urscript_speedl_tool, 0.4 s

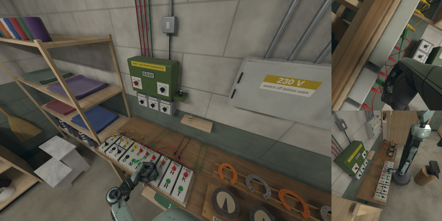R -54 748 321, 98 17 11, -11 -1 99, 0, tips 22 46 129, 25 65 132, 8 52 89, -14 48 80. Base. Head -62 38. Camera 839, 0 62 79, 100 0 0

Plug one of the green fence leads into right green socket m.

speedl(in_tool([0.025, 0.000, 0.005, 0.00, 0.00, 0.00]), a=5)
rq_move(255)
set_thumb([-0.001, 0.005, 0.001])
set_index([0.002, -0.007, -0.003])
set_middle([0.000, 0.000, -0.008])
set_ring([0.000, 0.000, -0.009])
set_base([0.000, 0.000, 0.000])
set_head([0.00, 0.00])
